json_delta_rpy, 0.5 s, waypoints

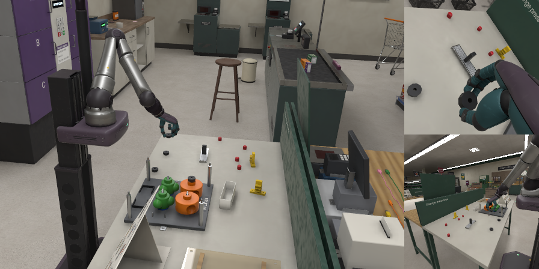R 343 185 161, 0 0 -100, 86 51 0, 25, tips 15 24 124, 24 64 125, 6 64 125, -10 43 56, -22 41 51. Base. Camera 724 -1582 964, -11 91 -40, 99 13 4

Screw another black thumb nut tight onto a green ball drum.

{"arm": {"position": {"x": 20.6, "y": -127.5, "z": 17.0}, "rotation": {"roll": 0.0, "pitch": 0.0, "yaw": -3.0}, "grip": 0.10, "thumb": {"thumb_x": 0.0, "thumb_y": 19.0, "thumb_z": -5.0}, "index": {"index_x": -1.3, "index_y": -7.7, "index_z": -2.2}, "middle": {"middle_x": -0.5, "middle_y": -10.4, "middle_z": -3.9}, "ring": {"ring_x": 0.1, "ring_y": -0.4, "ring_z": 0.0}, "little": {"little_x": 0.5, "little_y": -0.2, "little_z": 0.2}}, "base": {"forward": 0.2, "left": -0.2, "turn_left": 0.0}}
